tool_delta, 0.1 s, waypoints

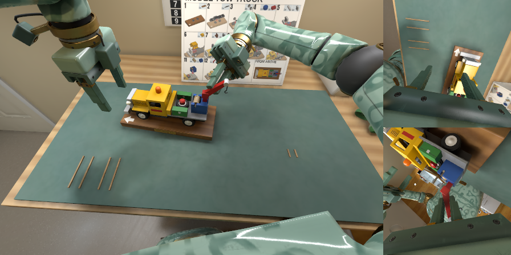R 59 275 324, -50 34 -79, 68 73 -12, 14. L -182 251 272, 0 100 0, 18 0 98, 70. Base. Head -10 55. Camera 434, 0 82 57, 100 0 0

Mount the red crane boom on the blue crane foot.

R504505503500500500486 L500499500500500500500 B500500501 E501500
